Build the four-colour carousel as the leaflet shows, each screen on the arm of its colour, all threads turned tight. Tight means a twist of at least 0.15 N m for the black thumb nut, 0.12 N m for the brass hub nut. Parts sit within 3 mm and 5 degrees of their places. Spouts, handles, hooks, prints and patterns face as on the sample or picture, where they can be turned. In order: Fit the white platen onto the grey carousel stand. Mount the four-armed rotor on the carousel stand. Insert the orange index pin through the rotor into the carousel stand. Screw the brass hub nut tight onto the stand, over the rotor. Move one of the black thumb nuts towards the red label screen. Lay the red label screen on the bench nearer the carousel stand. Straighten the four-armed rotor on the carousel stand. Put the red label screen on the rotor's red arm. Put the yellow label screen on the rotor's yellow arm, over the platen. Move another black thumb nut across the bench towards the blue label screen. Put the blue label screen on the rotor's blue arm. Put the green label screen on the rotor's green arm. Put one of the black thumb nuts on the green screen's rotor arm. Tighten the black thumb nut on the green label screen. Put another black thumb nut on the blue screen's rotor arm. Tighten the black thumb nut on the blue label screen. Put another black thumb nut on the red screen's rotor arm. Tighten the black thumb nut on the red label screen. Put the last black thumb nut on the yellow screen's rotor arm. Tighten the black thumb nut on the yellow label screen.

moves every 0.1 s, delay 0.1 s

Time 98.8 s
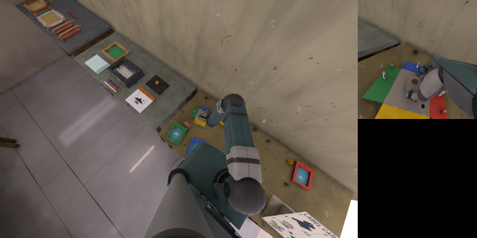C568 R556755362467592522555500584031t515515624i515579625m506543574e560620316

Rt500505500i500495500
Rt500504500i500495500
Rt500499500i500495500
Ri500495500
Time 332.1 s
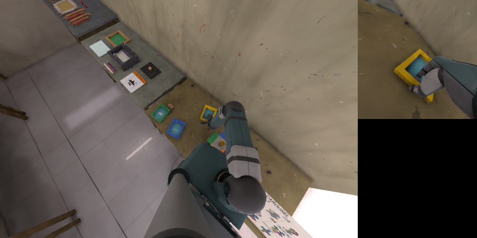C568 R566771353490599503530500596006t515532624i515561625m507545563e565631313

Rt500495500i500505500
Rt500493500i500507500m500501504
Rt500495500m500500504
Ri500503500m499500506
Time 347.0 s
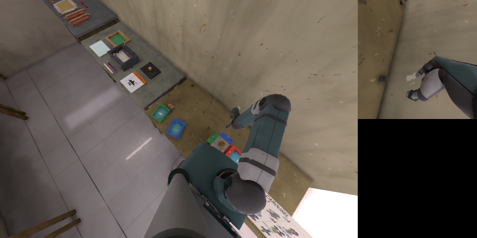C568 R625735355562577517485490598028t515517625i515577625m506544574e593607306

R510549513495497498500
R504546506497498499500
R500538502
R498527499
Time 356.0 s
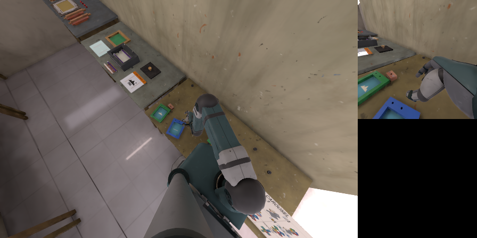C568 R509740351443576531538491592030t515516624i515577626m507544574e530617314

R481495495498503510500
R488496496498502507500
R494498498
hold
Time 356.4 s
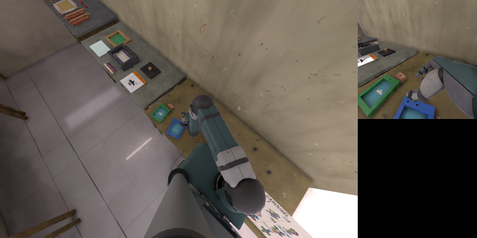C568 R502738349434569531542500591030t515516624i515577626m507544574e525616312

R499500500
R500500500500500500500
R500501500
R500504499e500505500
R500511499e500511500
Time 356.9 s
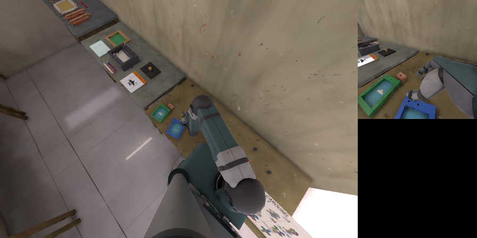C568 R501738349434569531542500591030t515516624i515577626m507544574e524616312

R500519500e500519500
R500525500e500525500
R500527500e500527500
R500524500e500525500
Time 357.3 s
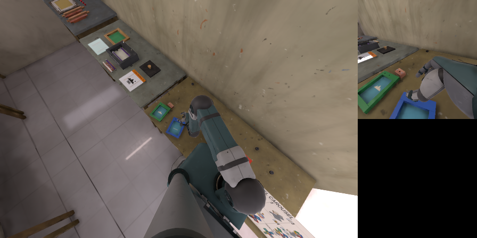C568 R501739349434569531542500591030t515516624i515577626m507544574e524616312

R500523500e500523500
R500522500e500522500
R500520500e500521500
R501518500e500519500
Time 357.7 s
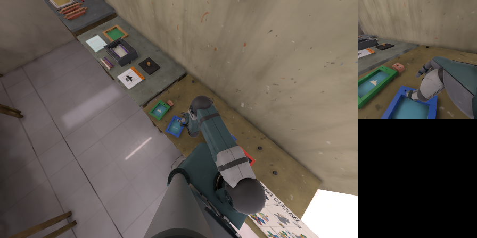C568 R501740349434569531542500591030t515516624i515577626m507544574e524617312

R501514500e500514501
R500508500e500508501
hold
hold
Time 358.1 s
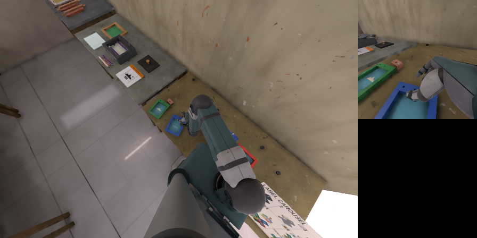C568 R501738349434569531542500591030t515516624i515577626m507544574e524615312

hold
hold
R500507500t500503500i500496500
R500514500t500505500
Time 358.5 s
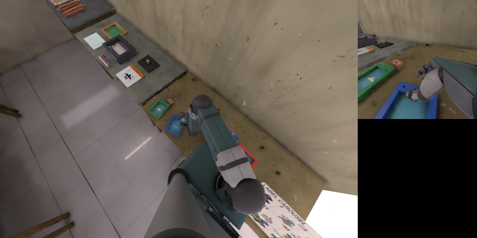C568 R501738349434569531542500591029t515516624i515577626m507544574e524616312

R501516499t500503500
R501513500t500506499i501495499
R501512500t500500501i501500500
R500511500t500499500i500501500
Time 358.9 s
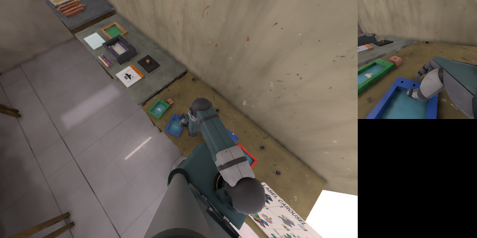C568 R501744349434569531542500591022t515522624i515572625m507544574e524622311

R500507500
Rt500499500
hold
Rt500505500i500495500
hold
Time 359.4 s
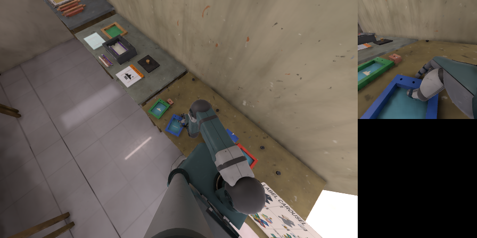C568 R501747349434569531542500591024t515520624i515574625m507544574e524625311

Rt500505500i500495500
Rt500504500i500495500
Rt500504500i500495500
Rt500499500i500495500
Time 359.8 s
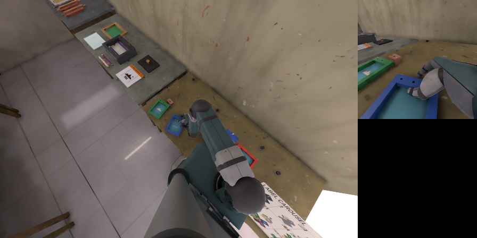C568 R501747349434569531542500591017t515525624i515568625m507544574e524625311

Rt500504499i500495499
Rt501510497i502491497m500500497
Rt501516496i502487496
Rm500500497
Ri501487496m500500497
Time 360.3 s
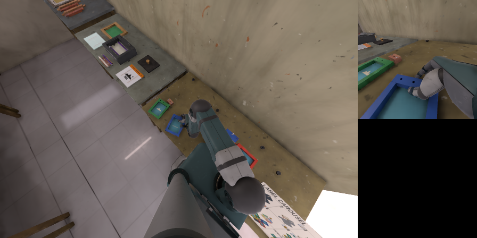C568 R501747349434569531542500591014t515526624i516566625m507544571e524625311

Rm500500497
Rm500500497
hold
R504499499499499497500m500500497
R507499499497498494500
R511499499496497491500
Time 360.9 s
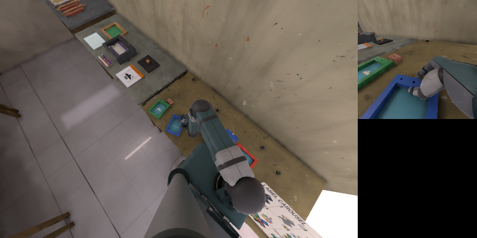C568 R502747349435570530542500591014t515526624i515566625m507544567e525624311

R513498499496496490500m500500497
R514498499495495489500
R515498499495495489500
R516499498496495489500
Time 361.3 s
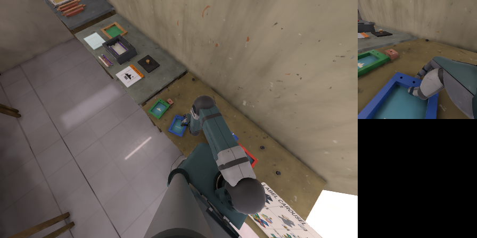C568 R507746348445580522537500593014t515526624i515566625m507544564e528618313

R516499498496494489500
R517499498496494489500
R517499499497494489500
R517499498497493489500
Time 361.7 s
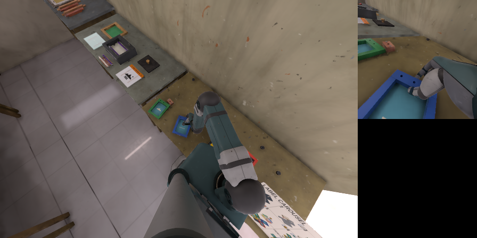C568 R515746347457589513529500596014t515526624i515566625m507544563e532613314

R516500498497493490500
R514500498498492490500
R512500499498492490500
R508500500498491491500
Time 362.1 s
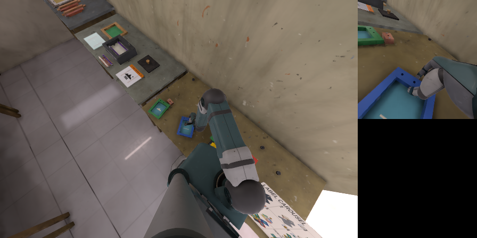C568 R522746346471595506518499598014t516526624i515565625m507544563e536609315

R505500500499491492500
R502500500499493494500
R500500500499495496500t499511498i502490498m500501500
R500500500t500504499i501497499m500501500
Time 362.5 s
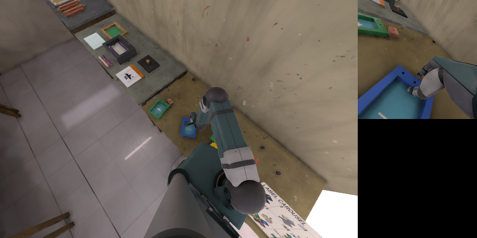C568 R525746346481598501507500600014t516526624i515565625m507544563e537607315

Rt500499500i500501500m500499500
Rt500497500i500503500m500499500
Rt500495500i500505500
Rt499493500i500507500m500499505
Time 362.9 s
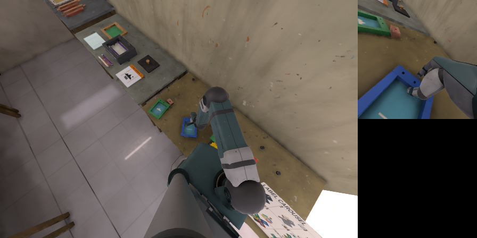C568 R525746346483599500504500600018t517524624i515568625m507544563e537607315

Rt499495500m500499507
Rt499498500m499499507
Rm499500506
Rm499501505
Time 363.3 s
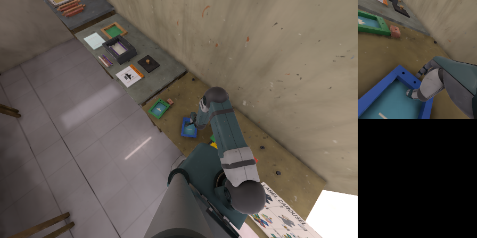C568 R525747346483599500504500600025t516518624i515574625m506543570e537607315

Rm500501503
Rm500501502
hold
R500498500
R500490500
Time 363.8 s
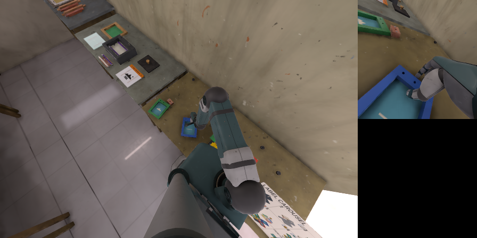C568 R525746346483599500504500600026t515519624i515575625m506544574e537607315

R500482499t500498500i500502500
R501481499501503502500
R501485499501506505500i500502500
R501491500501506505500
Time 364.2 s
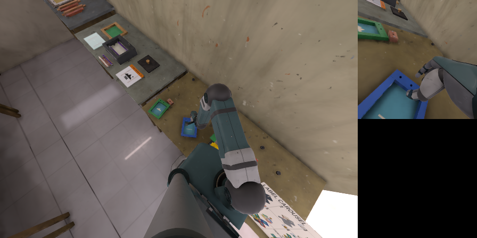C568 R525740346481598502507499600028t515517624i515576625m506544574e537601315

R501496500500505504500t500499500
hold
hold
hold
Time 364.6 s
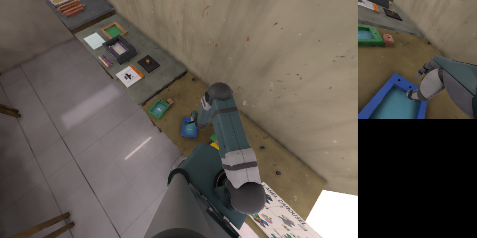C568 R525738346477597503513500599029t515517624i515577625m506544574e537599315

R500507500t500503500i500498500
R500513500t501512499i501489499m500500498
R500515499t500504500i500497500m500499500
R500513499t500514498i501487498m500500498
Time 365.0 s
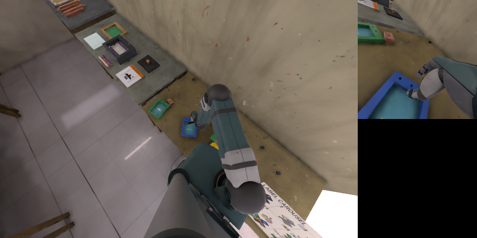C568 R525741346477597503513500599020t516522624i516572625m506544573e537602315

R500512500t499496501i499503501m500500501
R500511500
Rt499492501i499507501
R500502500t500497500i500503500
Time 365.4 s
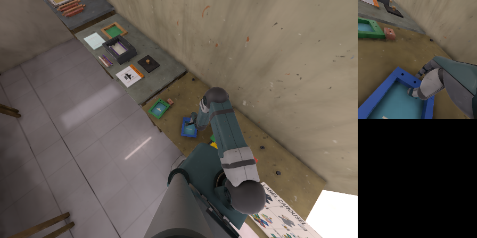C568 R525747346477597503513500599022t515522625i515572626m506543574e537607315

Ri500501500
Rt500508500i500494500
Rt500507500i500495500
Ri500494500
Rt500506500i500494500
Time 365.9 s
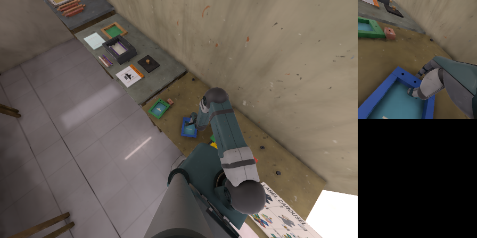C568 R525747346477597503513500599018t515524625i515571626m506544574e537608315

Ri500494500
Rt501505499i501494499
Rt501515495i502485495m500500498
Rt503525491i504476491m500500497
Rt503527490i504474490m500500497
Rt503528490i504473490m500500497
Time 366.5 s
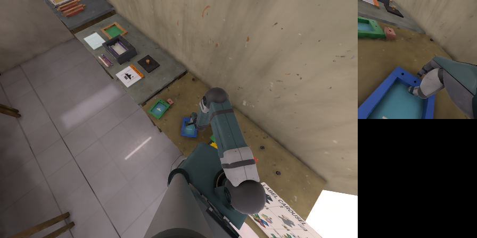C568 R525747346477597503513500599012t515528624i516567625m506544572e537608315

Rm500500497
Rm500500497
Rm500500497
R500497500e500498500
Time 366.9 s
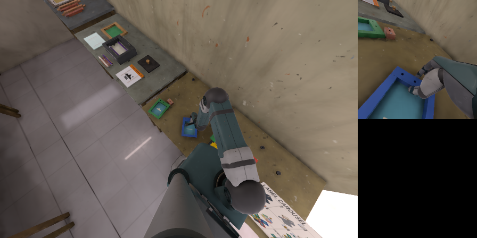C568 R525747346477597503513500599012t515528624i517567625m506544568e537608315

R500491500m500500497e500491500
R500483500e500483500
R500477500m500500497e500477500
R500475499e500476500
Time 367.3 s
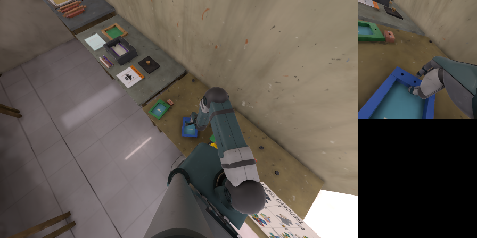C568 R525746346477597503513500599012t515528624i517567625m506544565e537609315

R500479499e500479500
R500487500m500501499e500486501
hold
hold
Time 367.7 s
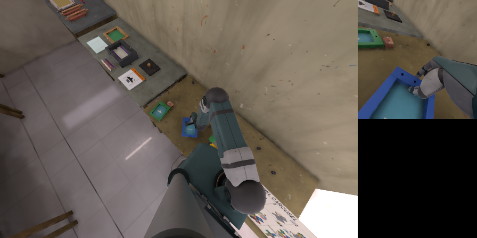C568 R525747346477597503513500599012t515528624i517567625m506544563e537608315

hold
hold
hold
R504493499498498497500
R508485499497495494500
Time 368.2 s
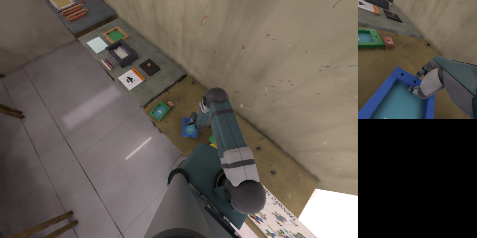C568 R525747346477597503513500599013t515528624i517567625m506545563e537608315

R513478499496492491500
R516473499494490490500t505527490i503474490
R518470498493488489500
R519469498493487488500
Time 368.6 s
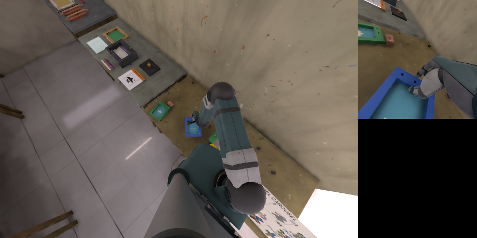C568 R530738345488599496502505600013t515528624i517567625m506545563e540597315

R519470498492486489500
R519473498491486489500
R520476497491486490500
R520479496492485491500
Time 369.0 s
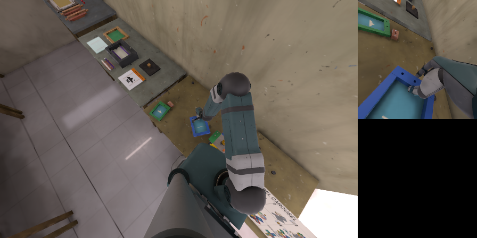C568 R539726344507599484484517597013t516528624i517567625m506545563e545582311

R519481496492485492500
R519484496491485492500
R520486495491484493500
R519488495491484494500
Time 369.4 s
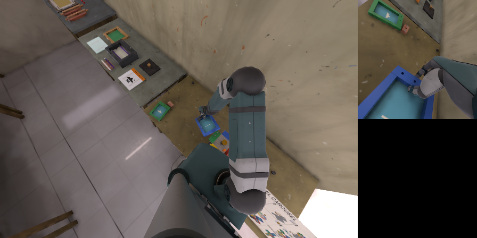C568 R548718342524594476466531589013t517528624i517567625m506545563e549573308

R519491494491484494500
R519493494491484495500
R519495493491484496500
R519496492490484497500
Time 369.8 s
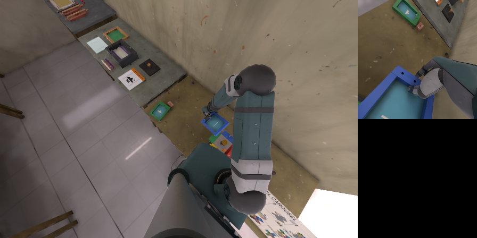C568 R556713339538588472450545574013t517528624i517567625m506545563e553570306

R519498492490483497500
R518500492491483498500
R518500490491483499500
R518500490491483500500
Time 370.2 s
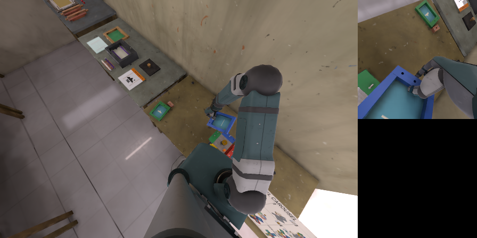C568 R564712336549582472436556552013t517528624i517567625m506545563e557570306

R518500490491484501500
R517500490491484502500
R517500490491483502500
R516500489491483503500
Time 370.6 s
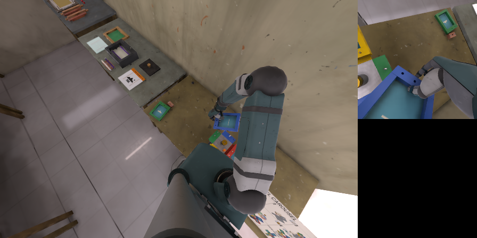C568 R572712331555579474425561527013t517528624i517567625m506545563e562572307

R516500488491484504500
R515500488492484505500
R515501488492484506500
R514502488492484507500
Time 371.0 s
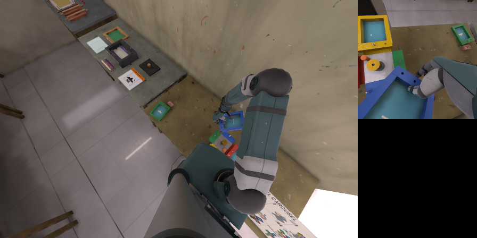C568 R581713326557580479418557496013t517528624i517567625m506545563e568575307

R514503487492484507500
R514504487493485508500
R514504487493485509500
R514504487493485510500
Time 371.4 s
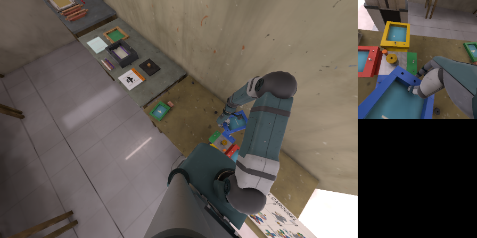C568 R587714321552583482416547473013t517528624i517567625m506545563e573577307

R513504487494486511500
R513504487494486511500
R513503486495487512500
R513503486495487513500
